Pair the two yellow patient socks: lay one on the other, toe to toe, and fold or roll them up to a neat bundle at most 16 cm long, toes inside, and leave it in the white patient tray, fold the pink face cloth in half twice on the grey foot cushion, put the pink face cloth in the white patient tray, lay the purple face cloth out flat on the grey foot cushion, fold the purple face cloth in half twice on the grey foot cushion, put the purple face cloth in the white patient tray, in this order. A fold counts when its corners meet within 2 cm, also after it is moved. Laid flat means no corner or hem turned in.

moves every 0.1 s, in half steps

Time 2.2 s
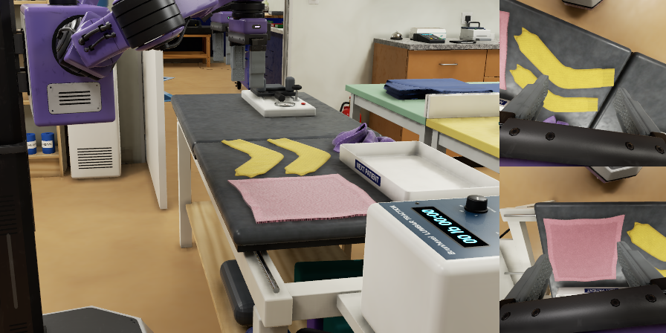C516 R500544559500600500463500593094e462507486 L485543656500600500463500593094e409463679

hold
B500500498
B500500493
B500500485
B500500477
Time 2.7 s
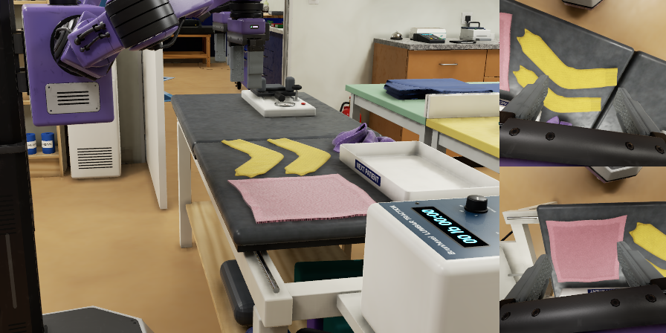C516 R500543556500600500465500594094e460507484 L486543654500600500465500594094e410463679

R500500497 B500500469
B500500463
L500500497 B500500456
R498500499 B500500450
B500500444
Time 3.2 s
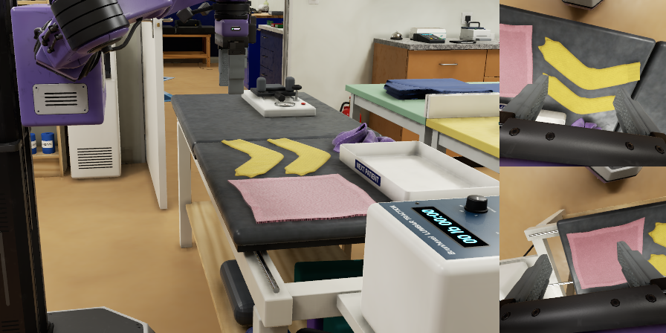C516 R491544537500600500481500598094e443507474 L495543635500600500481500598094e422463674

B500500439
B500500434
B500500429
B500500426
R498500499 B500500422
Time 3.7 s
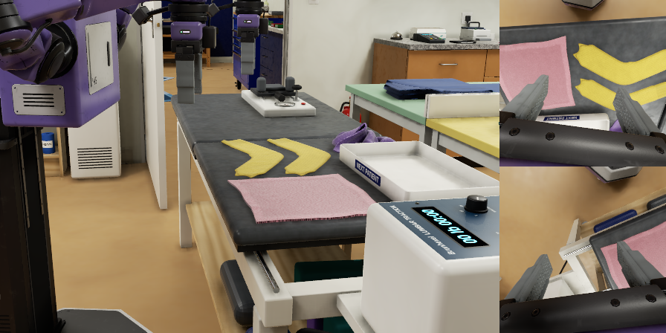C516 R473544511500600500507500600094e411507463 L501543605500600500507500600094e441463662

L501498498 B500500420
B500500417
B500500416
B500500415
B500500415
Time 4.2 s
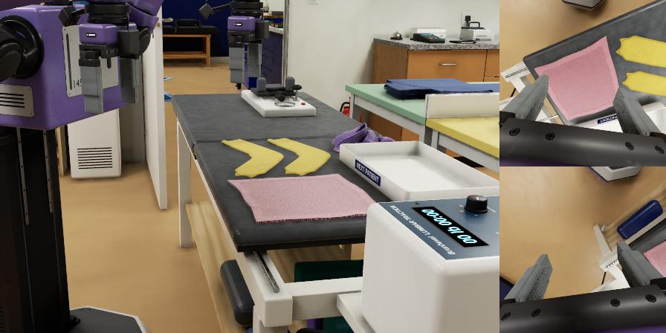C516 R446544490500600500535500594094e369507461 L500543572500600500535500594094e459463641

L499500502 B500500416
B500500417
B500500419
B500500422
B500500426
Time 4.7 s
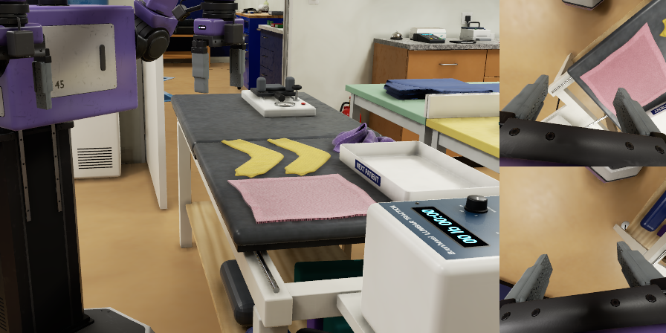C516 R411544476500600500562500579094e329507472 L487543538500600500561500579094e469463616

B500500429
B500500433
B500500439
B500500445
R502498501 B500500450
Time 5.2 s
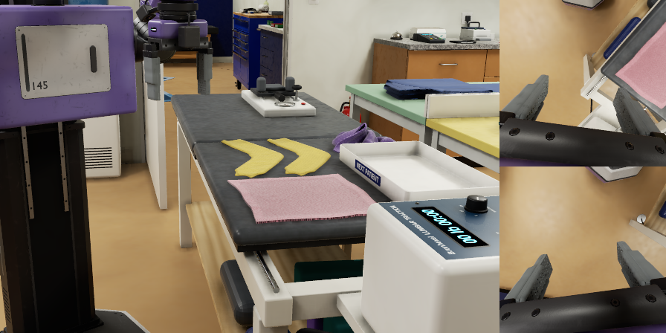C516 R379544473500600500580500560094e301507489 L469543513500600500580500560094e472463595

L502500501 B500500456
B500500463
R503500500 L502500501 B500500471
B500500478
B500500485
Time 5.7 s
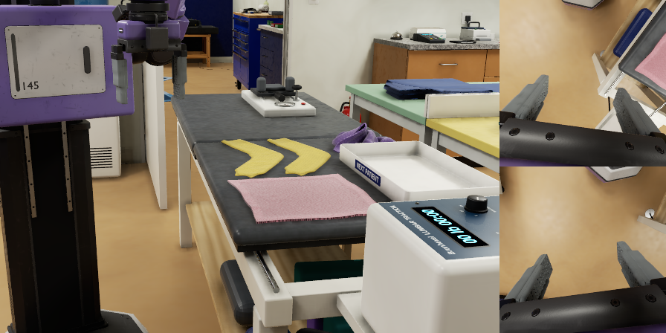C516 R365544474500600500586500550094e288507500 L459543504500600500586500551094e471463584

R503500500 L503500503 B500500492
B505500498
B517500500
B532500501
B545500500
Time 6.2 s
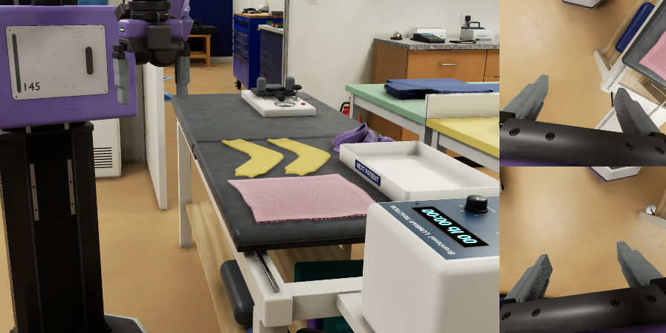C516 R369543467500600500587500550094e291507496 L463542496500600499587500550094e474463577

B553500500
B555500500
B551500500
B541500500
B527500500
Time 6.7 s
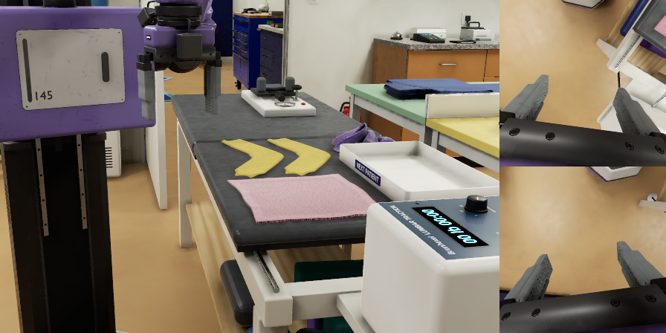C516 R382544443500600501587500550094e304507473 L476543472500600500587500550094e488463553

B512500500
B503500504
B500500511
B501500520
B503500528
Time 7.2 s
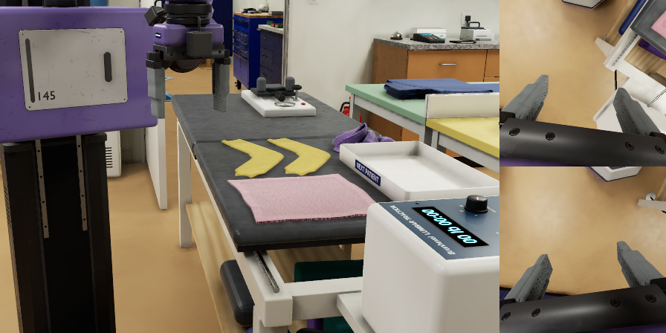C516 R388543442500600500585500553094e308507467 L480543474500600500585500553094e490463553

B505500536
R503500500 B506500544
L500500503 B507500550
B507500556
L503500503 B508500562
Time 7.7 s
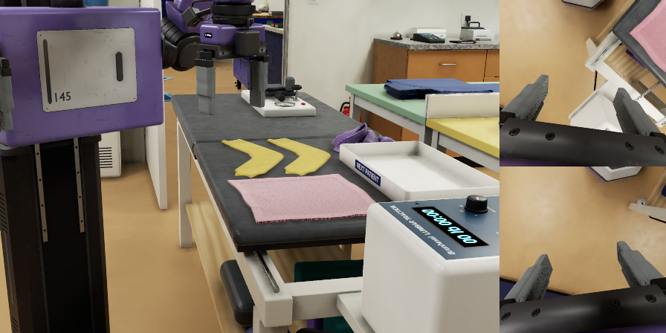C516 R412544438500600500574500568094e328507450 L497543487500600500574500568094e492463565

R503500500 B508501568
B509501572
B510501576
B510501578
B510501581
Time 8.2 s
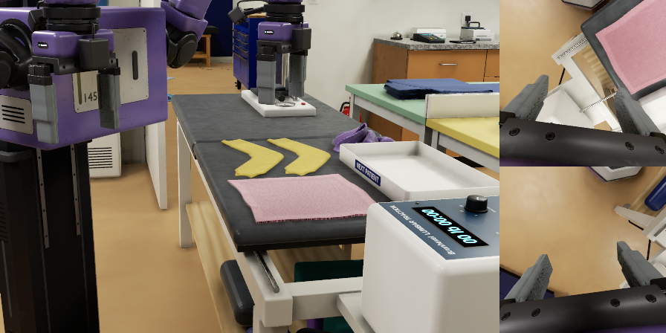C516 R450544442500600500552500585094e365506430 L518543513500600500552500585094e491463586

B511501583
R500498503 B511501584
L502500501 B511501583
B510501582
B510501581
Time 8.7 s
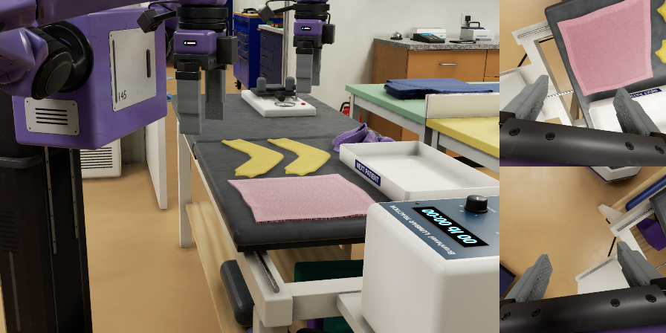C516 R489544458500600500523500597094e411506420 L532543546500600500523500597094e483463608

B510501578
B510501575
B509501571
R498500499 B508501566
B508501560
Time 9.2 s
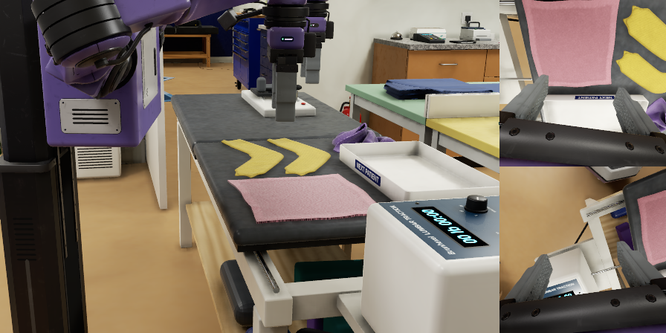C516 R517544481500600500496500600094e453506424 L534543578500600500496500600094e471463624

B507501555
B506501548
L500500497 B505501541
B504500534
R498500499 B503500526
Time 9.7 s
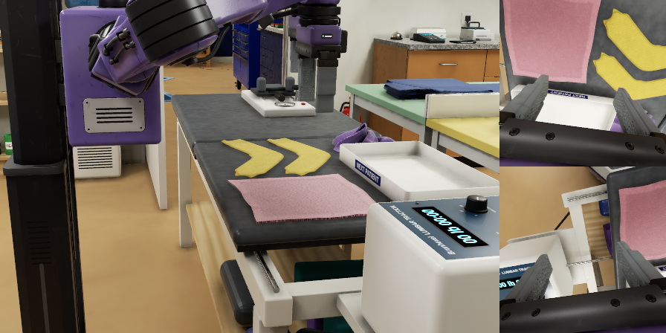C516 R530544498500600500480500598094e478506432 L532543596500600500480500598094e461463633

B502500518
B502500510
R498500496 L500500497
hold
hold
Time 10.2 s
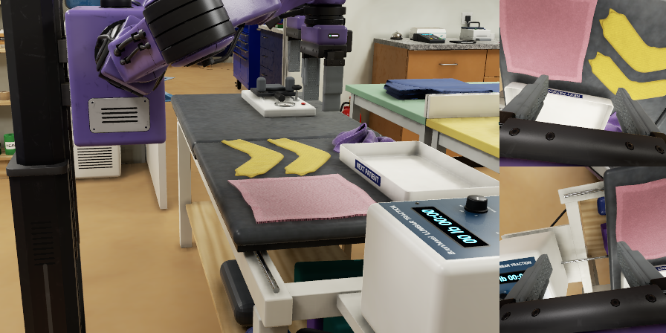C516 R532544500500600500478500598094e483507434 L532543599500600500478500598094e460463634

hold
hold
hold
R500504500 L500504500
R500516500e500516500 L500516500e500516500
R500534500e500534500 L500534500e500534500
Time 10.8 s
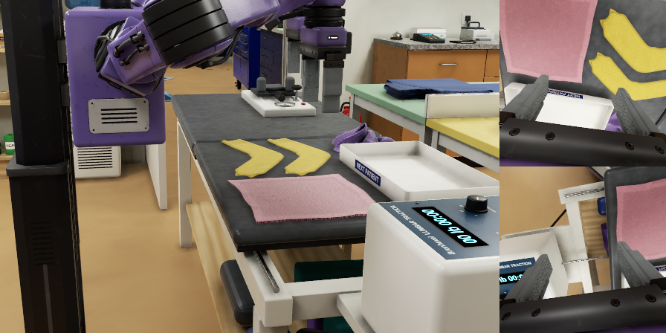C516 R532544500500600500478500598094e483507434 L531544598500600500478500598094e460463634

R500546500e500548500 L500546500e500548500
R500546500e500548500 L500546500e499548502
R500534500e500536500 L500534500e499536502
hold
hold
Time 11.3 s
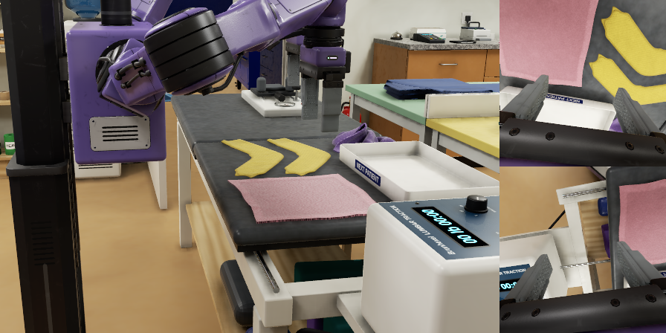C516 R532552500500600500478500598094e483515434 L532552598500600500478500598094e460471634

hold
hold
R500512537500504500500 L498512533500498500500
R501524575500510500497 L494526567500494500496
R499536613500516500500 L494538601498490499500
R500542633500520500489 L492544621498488499488
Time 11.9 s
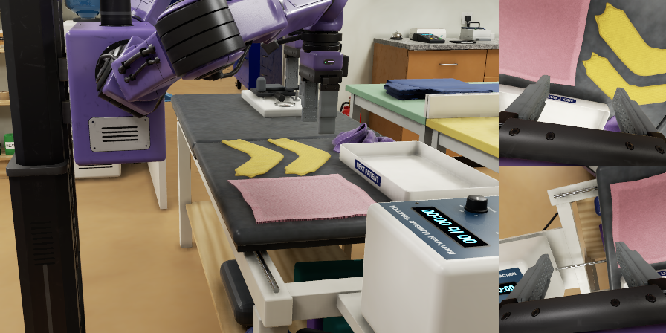C516 R532555509500600500482500598091e488509439 L531555607500600500475500597090e458472638

R500546642501522498500e575436590 L491546625498486499500e480516565
R500548642503524500491e576444601 L491548625500486500489e483520565
R499548643504524498500e575454611 L490548627500486500500e484524563
R499548643504526498490e570462620 L491548628500486500489e484526561
R499546646504524498500e565470626 L488548628500486500500
